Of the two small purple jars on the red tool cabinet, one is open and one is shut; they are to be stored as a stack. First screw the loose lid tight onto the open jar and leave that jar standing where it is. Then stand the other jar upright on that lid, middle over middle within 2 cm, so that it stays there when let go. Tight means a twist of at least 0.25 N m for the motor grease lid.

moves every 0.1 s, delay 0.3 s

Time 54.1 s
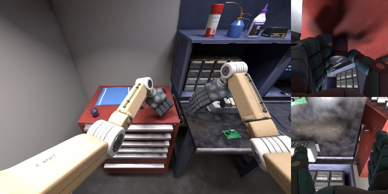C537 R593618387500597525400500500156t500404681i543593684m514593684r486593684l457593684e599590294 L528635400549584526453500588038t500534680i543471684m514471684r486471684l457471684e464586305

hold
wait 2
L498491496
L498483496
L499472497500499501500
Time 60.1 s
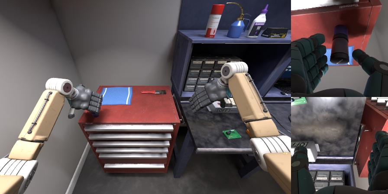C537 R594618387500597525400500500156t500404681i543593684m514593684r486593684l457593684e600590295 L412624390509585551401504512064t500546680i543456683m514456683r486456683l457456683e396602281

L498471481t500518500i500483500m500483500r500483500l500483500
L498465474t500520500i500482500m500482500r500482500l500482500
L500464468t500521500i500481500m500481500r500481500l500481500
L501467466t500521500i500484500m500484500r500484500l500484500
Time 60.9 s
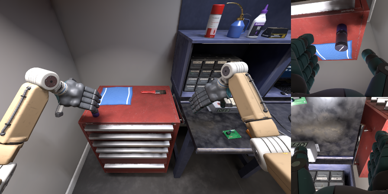C537 R594618387500597525400500500156t500404681i543593684m514593684r486593684l457593684e600590295 L411607378509585552401503512114t500570681i543431684m514431684r486431684l457431684e383596276

Lt500506499i500493499m500493499r500493499l500493499
hold
Li500496499m500496499r500496499l500496499
hold
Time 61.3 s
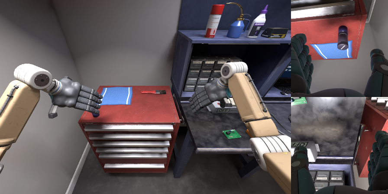C537 R594618387500597525400500500156t500404681i543593684m514593684r486593684l457593684e600590295 L412602371509585551401504512157t500594681i543412685m514412685r486412685l457412685e380593274

hold
L500498499
hold
hold
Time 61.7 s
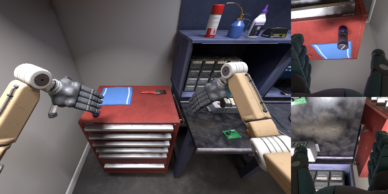C537 R594618387500597525400500500156t500404681i543593684m514593684r486593684l457593684e600590295 L412602371509586551401504512157t500596680i543407683m514407683r486407683l457407683e379593274

hold
hold
hold
hold
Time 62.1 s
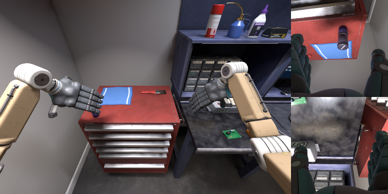C537 R594618387500597525400500500156t500404681i543593684m514593684r486593684l457593684e600590295 L412602371509586551401504512157t500596680i543406683m514406683r486406683l457406683e380593274

hold
hold
hold
hold
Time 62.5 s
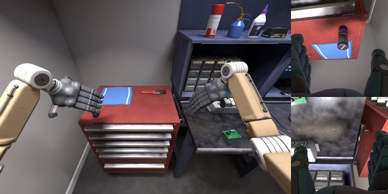C537 R594618387500597525400500500156t500404681i543593684m514593684r486593684l457593684e600590295 L412602371509586551401504512157t500596680i543406683m514406683r486406683l457406683e380593274

done
